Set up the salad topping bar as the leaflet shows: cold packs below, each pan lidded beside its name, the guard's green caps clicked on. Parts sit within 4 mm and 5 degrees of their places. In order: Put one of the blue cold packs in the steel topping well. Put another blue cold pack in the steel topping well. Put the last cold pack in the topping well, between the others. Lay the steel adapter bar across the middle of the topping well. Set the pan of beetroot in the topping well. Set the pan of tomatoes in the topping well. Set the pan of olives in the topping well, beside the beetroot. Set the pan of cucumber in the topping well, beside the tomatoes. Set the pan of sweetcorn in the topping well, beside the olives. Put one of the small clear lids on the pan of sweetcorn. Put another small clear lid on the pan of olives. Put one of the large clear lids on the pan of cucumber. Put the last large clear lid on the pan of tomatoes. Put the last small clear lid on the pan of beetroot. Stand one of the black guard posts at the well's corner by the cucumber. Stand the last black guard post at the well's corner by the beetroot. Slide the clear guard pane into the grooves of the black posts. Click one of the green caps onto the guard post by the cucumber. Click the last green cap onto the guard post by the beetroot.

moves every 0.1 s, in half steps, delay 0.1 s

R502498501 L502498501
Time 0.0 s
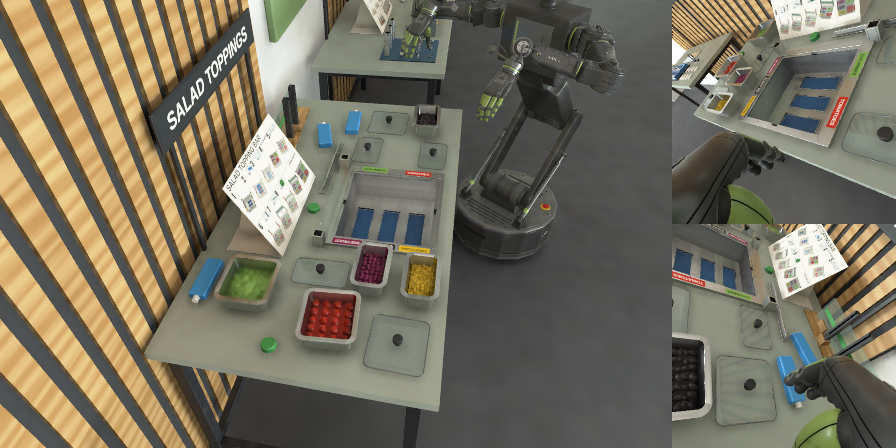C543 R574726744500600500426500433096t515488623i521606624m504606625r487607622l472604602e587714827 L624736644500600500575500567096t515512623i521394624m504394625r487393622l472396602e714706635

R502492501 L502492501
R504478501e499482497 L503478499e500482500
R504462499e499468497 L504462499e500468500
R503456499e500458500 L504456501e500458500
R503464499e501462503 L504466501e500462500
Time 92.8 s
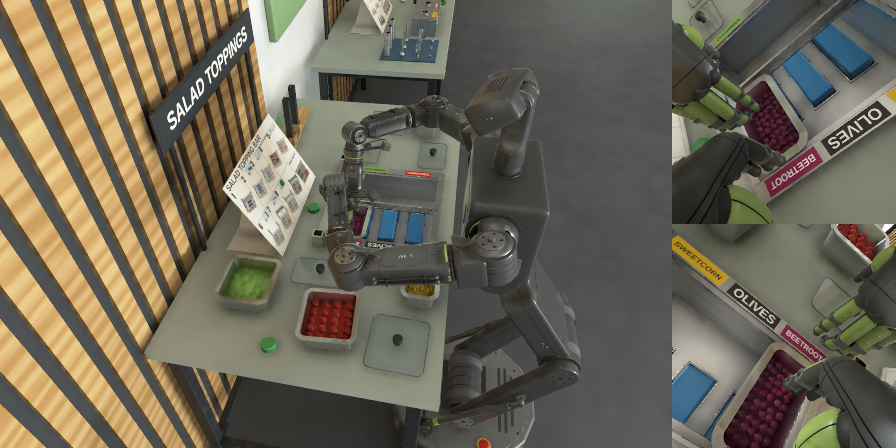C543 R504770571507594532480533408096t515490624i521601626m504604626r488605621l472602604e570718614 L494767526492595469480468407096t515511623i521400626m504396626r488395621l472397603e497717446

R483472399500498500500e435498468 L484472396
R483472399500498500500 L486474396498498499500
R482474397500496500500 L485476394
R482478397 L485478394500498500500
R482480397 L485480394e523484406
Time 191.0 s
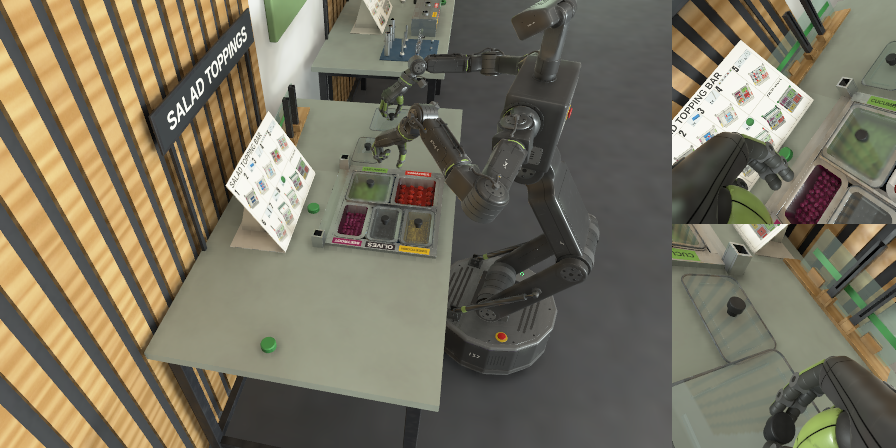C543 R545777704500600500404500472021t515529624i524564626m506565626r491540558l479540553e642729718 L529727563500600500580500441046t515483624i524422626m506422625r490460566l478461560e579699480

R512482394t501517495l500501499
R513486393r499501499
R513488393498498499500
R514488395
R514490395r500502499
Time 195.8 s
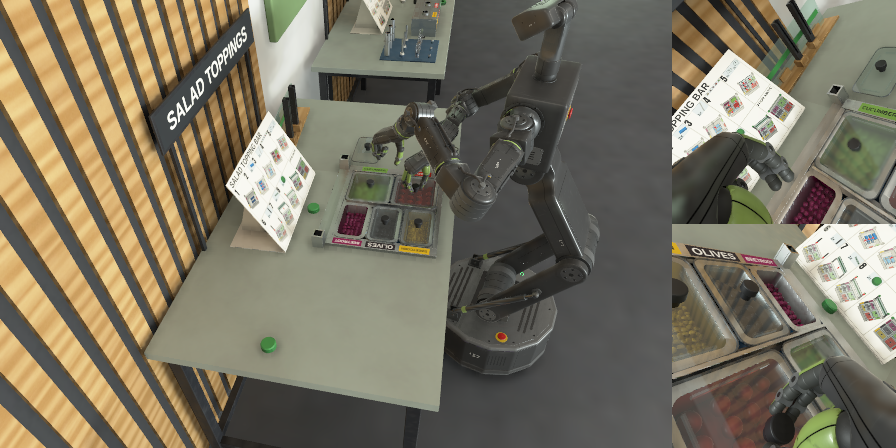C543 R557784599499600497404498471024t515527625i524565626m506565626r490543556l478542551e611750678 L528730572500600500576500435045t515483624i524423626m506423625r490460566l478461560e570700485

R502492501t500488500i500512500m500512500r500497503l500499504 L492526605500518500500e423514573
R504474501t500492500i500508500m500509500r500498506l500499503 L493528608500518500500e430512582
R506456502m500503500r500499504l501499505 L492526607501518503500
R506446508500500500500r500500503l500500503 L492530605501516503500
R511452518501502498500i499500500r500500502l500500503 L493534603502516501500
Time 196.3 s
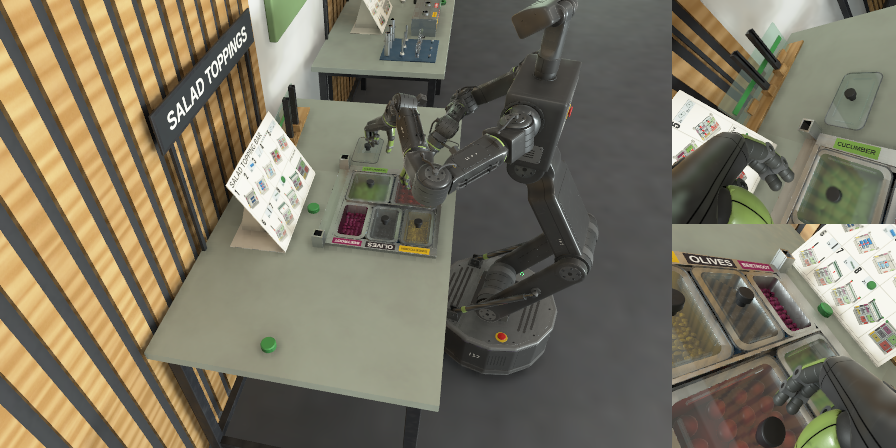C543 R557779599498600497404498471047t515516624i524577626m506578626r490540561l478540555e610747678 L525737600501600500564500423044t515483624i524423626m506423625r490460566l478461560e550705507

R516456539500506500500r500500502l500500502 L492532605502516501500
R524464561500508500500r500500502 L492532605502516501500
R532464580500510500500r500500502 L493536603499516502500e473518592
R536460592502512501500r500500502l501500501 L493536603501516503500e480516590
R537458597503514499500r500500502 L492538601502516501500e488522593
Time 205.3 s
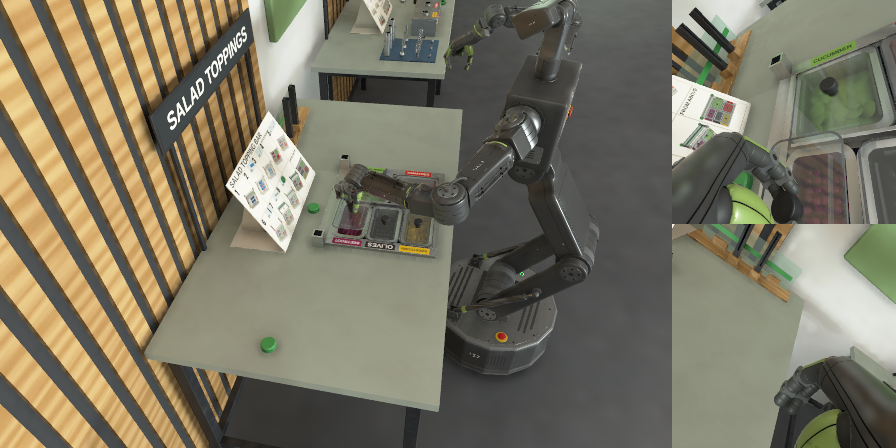C543 R607728711500600500405500533047t515516624i523577626m506577625r490540566l479539560e705695717 L500772566500600500529500404020t515472624i524439626m506436626r490457556l478458550e561713494

L501524504504500487500
L500522506504500489500
L501522503503500492500
L502522501
L503516499
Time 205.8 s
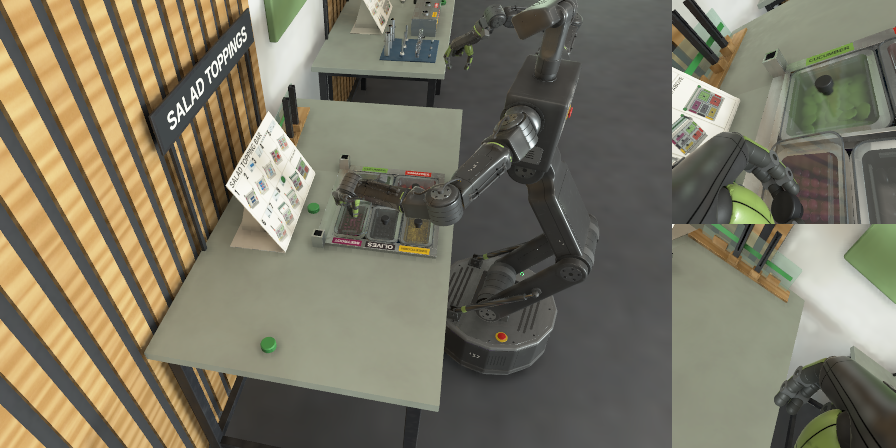C543 R607728711500600500405500533047t515516624i523577626m506577625r490540566l479539560e705695717 L500779567510599504529500404020t515472624i524439626m506436626r490457556l478458550e559717497

L503512499
L499506497499500502500
L495504496499500504500
L496502494498500506500
L499502496497500508500
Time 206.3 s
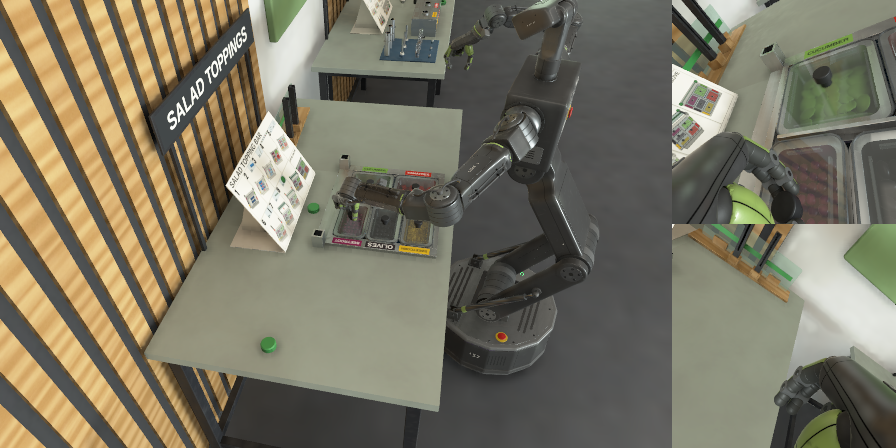C543 R607728711500600500405500533047t515516624i523577626m506577625r490540566l479539560e705695717 L499782567509600503529500404020t515472624i524439626m506436626r490457556l478458550e558718498

L503504497497500509500
L505506497496500511500
L506504500499500510500
L508502501
L508502501
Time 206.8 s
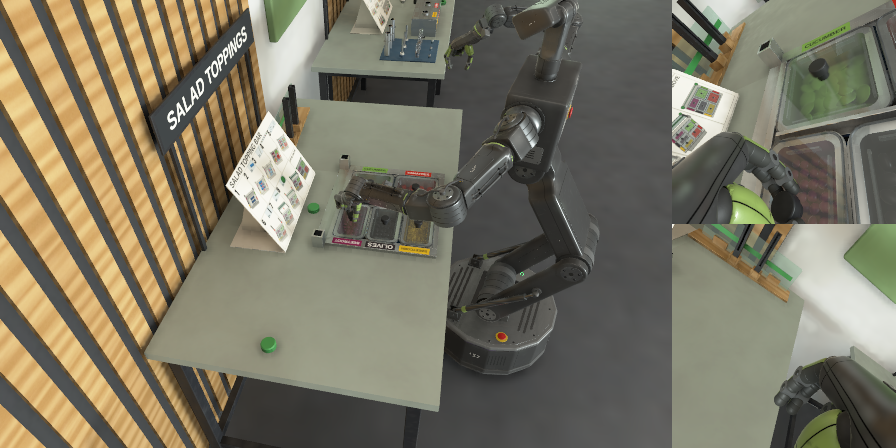C543 R607728711500600500405500533047t515516624i523577626m506577625r490540566l479539560e705695717 L499783567500600501529501404020t515472624i524439626m506436626r490457556l478458550e560717496

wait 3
L504500501t501491498i500504499m500505498
L504496501t501500500i500501500m500501500
Lt500502500i500498500m500498500
L501496498t500504500i499496500m500496500
L501496498t500509499i500487499m500489499r500501502l500501501
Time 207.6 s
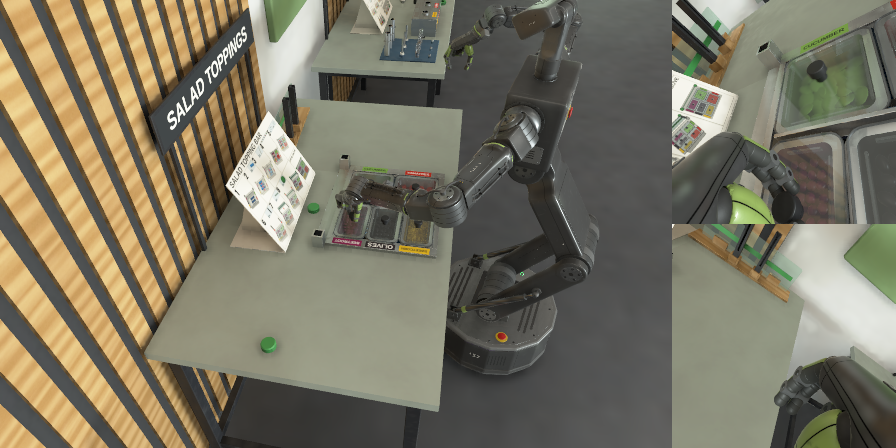C543 R607728711500600500405500533047t515516624i523577626m506577625r490540566l479539560e705695717 L500783567500600501529501404023t515474625i524438626m506435626r490457556l478458550e560717496

L502492501t500512499i500483499m500487499r500503503l501502505
L502476501t500507500i500488500m500491500r500502506l500501504
L500456500i500495500r500501504l501502506
L498440506500494500500r500500503e500476494
L493432515501490496500t500499500i500501500r500500502l501501504
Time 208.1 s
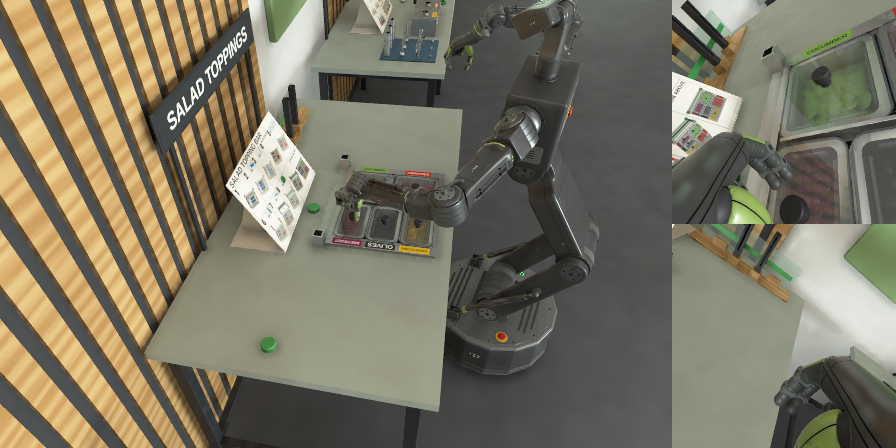C543 R607728711500600500405500533047t515516624i523577626m506577625r490540566l479539560e705695717 L500779567500600501529501404048t515485624i524422625m507422625r490460561l478460555e561715495

L483426530503480492500r500500502
L475424544506472489500r500500502
L470424553506468487500r500500502l500500501
L466426556506466487500r500500502
L465428560508464490500r500500502
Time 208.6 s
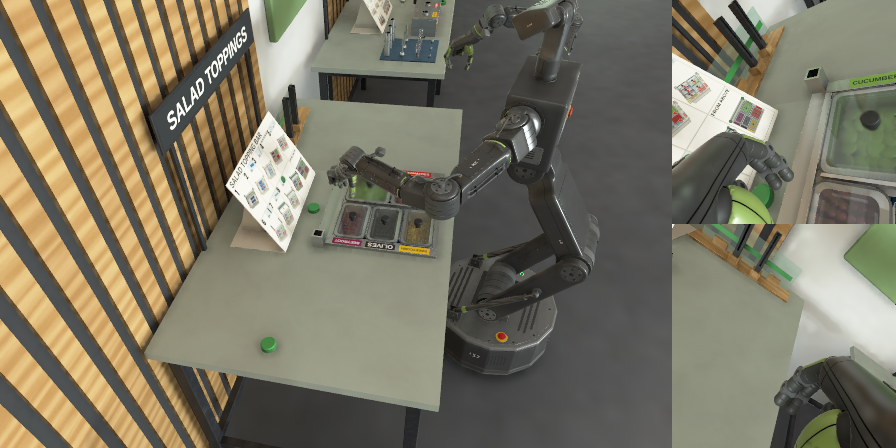C543 R607728711500600500405500533047t515516624i523577626m506577625r490540566l479539560e704695717 L495759576507600505548501412047t515484624i524423625m507422625r490460564l479461559e556712499

L464430564508464490500
L464434564510464491500e463480553
L464436564511466491500
L464440562511466493500
L466444563511464493500
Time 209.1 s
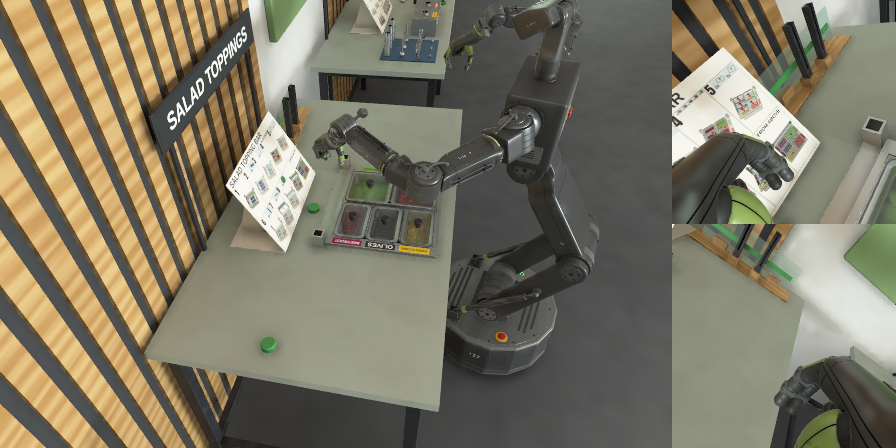C543 R607728711500600500405500533047t515516624i523577626m506577625r490540566l479539560e705695717 L485741593514598516574501432046t515484624i524423625m507422625r490460566l479461559e546708513

L468448559511464493500
L469452555511466493500
R503498499 L474458546512470496500
L481464538511474497500
L487472527508480496500
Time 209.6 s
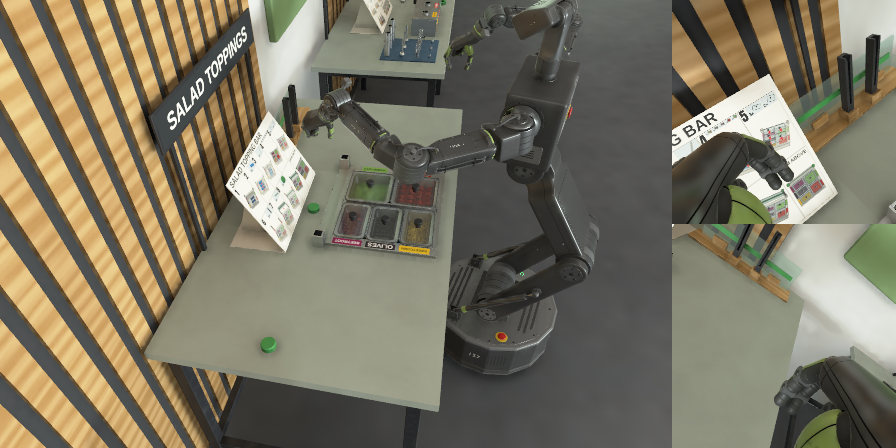C543 R607728711500600500405500533047t515516624i523577626m506577625r490540566l479539560e705695717 L476728610514594530591500459046t515484624i524423625m507422625r490460566l479461559e540704528

L492480518505486497500
L496490507
L500496500502498501500
hold
hold
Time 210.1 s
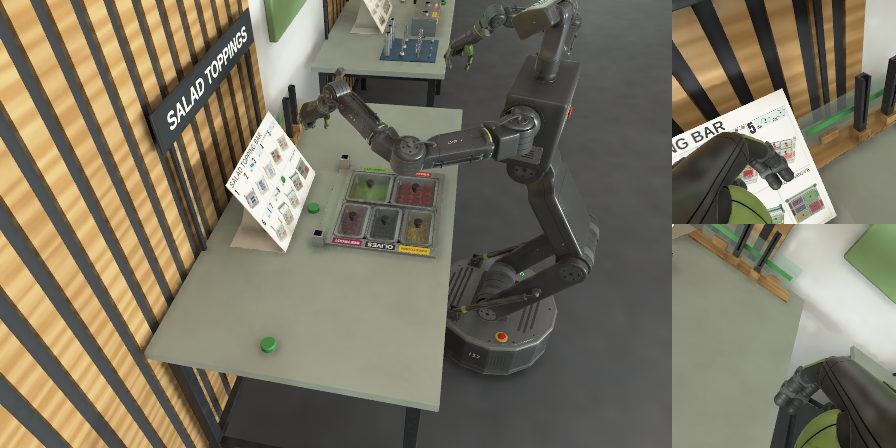C543 R607728711500600500405500533047t515516624i523577626m506577625r490540566l479539560e705695717 L473723615512593536595500469046t515484624i524423625m507422625r490460566l479461559e538702532

hold
hold
L503500499
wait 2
L501498498
hold
B501501499
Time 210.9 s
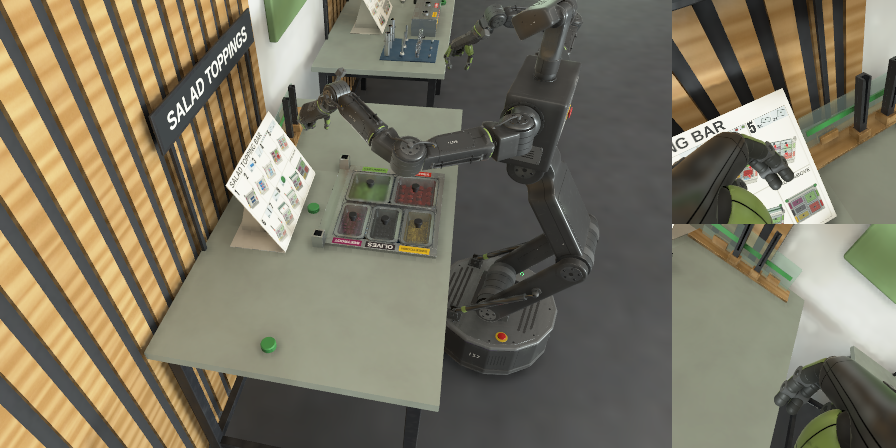C543 R607728711500600500405500533047t515516624i523577626m506577625r490540566l479539560e705695717 L473724614512593536595500469046t515484624i524423625m507422625r490460566l479461559e538702532

B506506493
B515515482
B525526470
B533534460
B539539454
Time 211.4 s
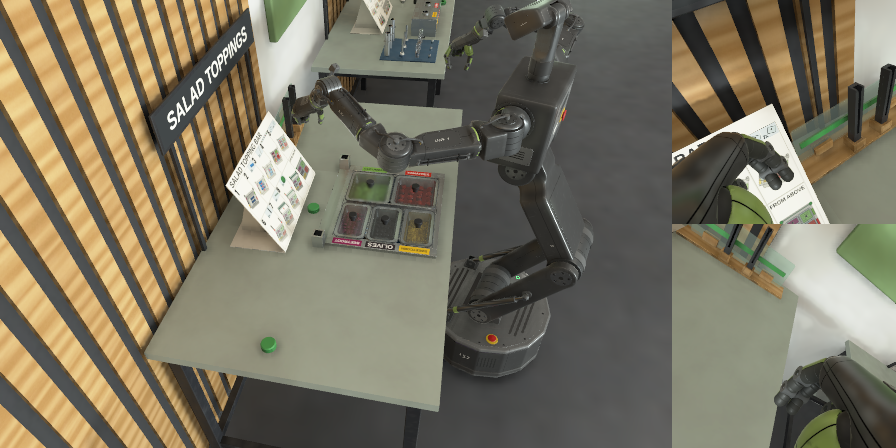C543 R606728710499600499408500539047t515516624i523577626m506577625r490540566l479539560e702695712 L466723623513593535593501463046t515484624i524423625m507422625r490460566l479461559e527702535

B541541452
B540540453
R508500503500500500500 B535535459
B527527468
L511492499499498502500 B517517479
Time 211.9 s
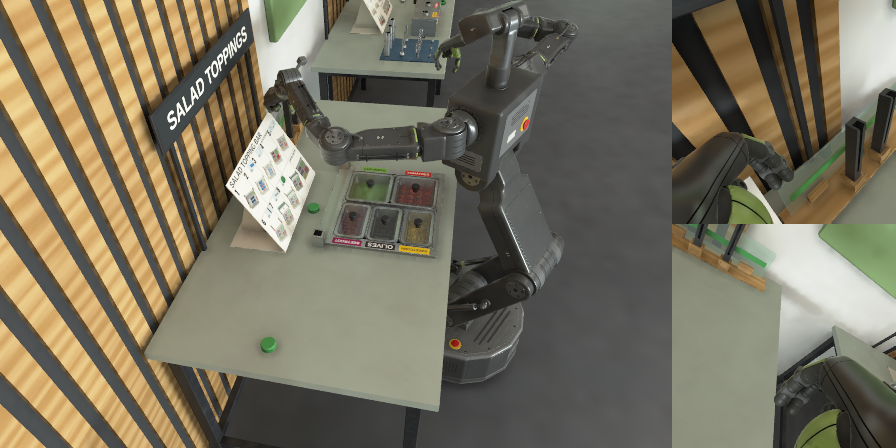C543 R595728708500600500415500553047t515516624i523577626m506577625r490540566l479539560e693695693 L442725646520592533585500448046t515484624i524423625m507422625r490460566l479461559e491702549

hold
hold
hold
hold
hold
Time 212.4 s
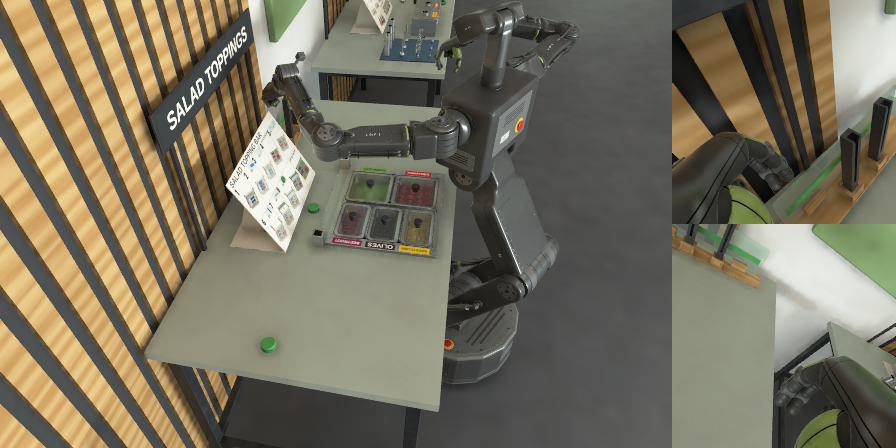C543 R597728708500600500417500556047t515516624i523577626m506577625r490540566l479539560e692694688 L443723649519593532584501446046t515484624i524423625m507422625r490460566l479461559e483702553

hold
hold
hold
hold
hold
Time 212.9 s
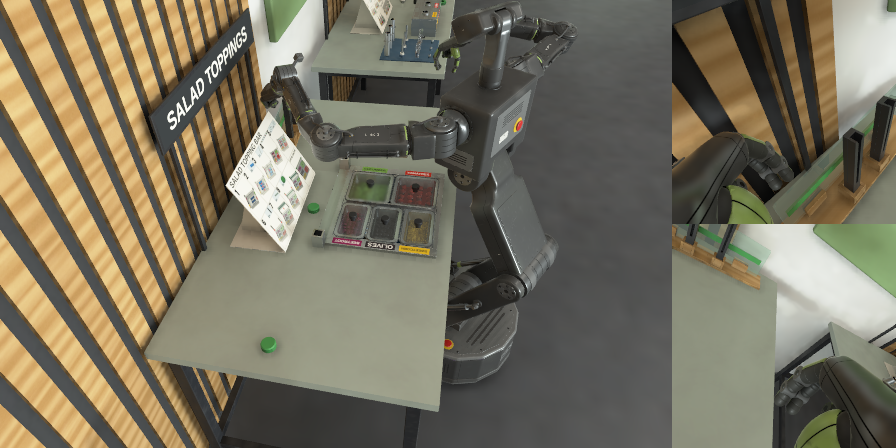C543 R595728708500600500417500555047t515516624i523577626m506577625r490540566l479539560e691695689 L441724650520593532584500446046t515484624i524423625m507422625r490460566l479461559e483702553

L499498515503494499500
L497502533505486497500
L494508549508480496500
L489516558509474497500
L486530561510472495500
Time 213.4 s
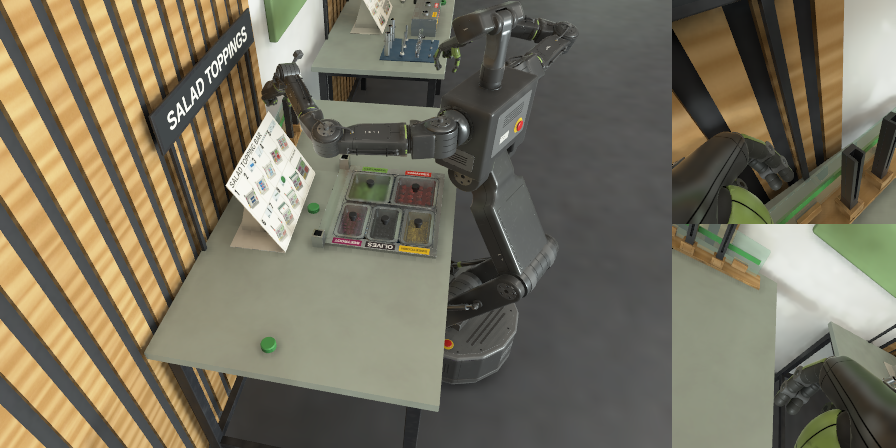C543 R596728708500600500417500556047t515516624i523577626m506577625r490540566l479539560e691695689 L440725658518591538590500456046t515484624i524423625m507422625r490460566l479461559e484703559

L483542556512470496500
L487546538511470497500
L492540523509474499500
L494532511509482499500
L498522506506488500500
